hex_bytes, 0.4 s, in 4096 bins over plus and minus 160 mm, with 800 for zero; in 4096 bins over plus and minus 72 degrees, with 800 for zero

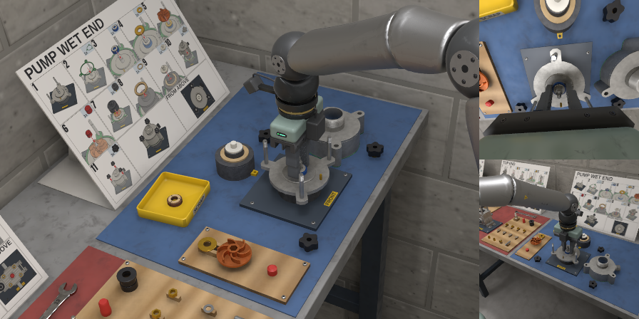R 44 787 954, 0 100 0, 50 0 86, 26. Camera 1714, -5 62 78, 100 8 0

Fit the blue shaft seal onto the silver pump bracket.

800800800800800800A48
